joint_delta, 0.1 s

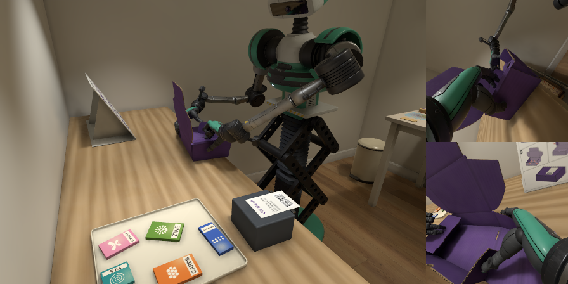R joints -10 22 10 109 75 -53 12, 446 -195 51, 10 84 -53, 99 -12 -1, 96, tips 15 -24 116, 21 114 120, 4 111 123, -12 111 120, -28 107 100. L joints 95 44 -128 94 17 35 23, 461 36 67, 34 -55 -77, 34 83 -44, 48, tips 15 -14 125, 23 -82 125, 7 -73 125, -10 -41 65, -22 -39 59. Torso joints 293. Base. Camera 857 893 475, -40 -83 -39, -90 43 1

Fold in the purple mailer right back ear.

R518507496483512489491500t500510505i500501499m500499501r500497501l500499501 L496502505503505488498497t500498500m500501500r500500499l500500500 B500500500
